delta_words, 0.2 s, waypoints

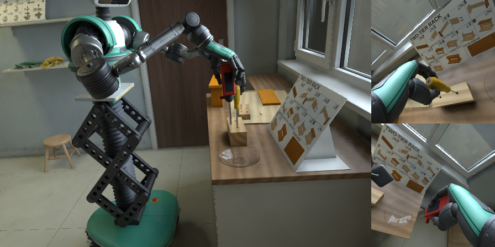R 120 209 925, 3 100 2, 99 -3 -17, 24, tips -3 28 121, 21 57 123, 6 77 125, -13 80 121, -27 72 109. L 190 316 1154, 3 100 3, -99 3 -16, 16, tips 16 -30 124, 24 -64 126, 6 -59 125, -10 -43 56, -22 -42 50. Base. Camera 1291, -3 36 93, 100 9 0

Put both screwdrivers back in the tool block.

R up 1 tipaway 0 close 15t513539484i499498499m499473489r501491498l510503499 L left 1 down 4 tipaway 0 close 15t506457477i495534481m499514492r500500500l501500501 B500500500
